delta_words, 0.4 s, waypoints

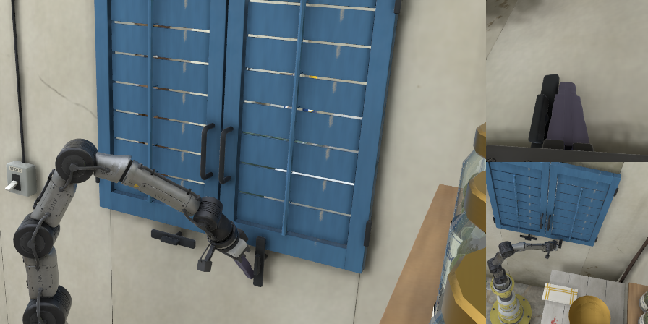R 52 677 1225, 42 81 42, -70 0 71, 0. Camera 1740, 2 31 95, 100 -5 0

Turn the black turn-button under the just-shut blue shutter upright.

R right 6 down 3 near 4 tipaway 0
